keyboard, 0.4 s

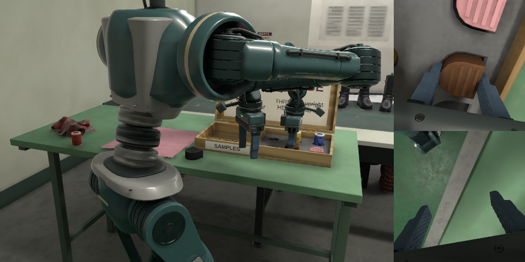R 154 392 1016, 0 100 0, -25 0 97, 82. L 340 457 1209, 0 100 -1, -36 -1 -93, 47. Base. Camera 493, 0 31 95, 100 0 0

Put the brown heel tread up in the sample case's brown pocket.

R> a4 w1 q1 l1 L> f5 z15
